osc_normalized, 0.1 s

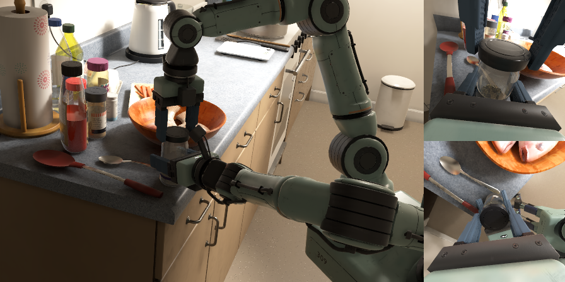R 318 -340 122, 0 0 -100, -100 -7 0, 59. L 323 -361 50, 23 -95 -21, -97 -24 0, 61. Camera 720 534 587, -44 -78 -45, -89 45 9

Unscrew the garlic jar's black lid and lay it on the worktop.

[0.004, 0.005, 0.000, 0.003, -0.012, 0.311, -0.05, -0.007, -0.003, -0.001, 0.000, 0.001, -0.038, -0.09]
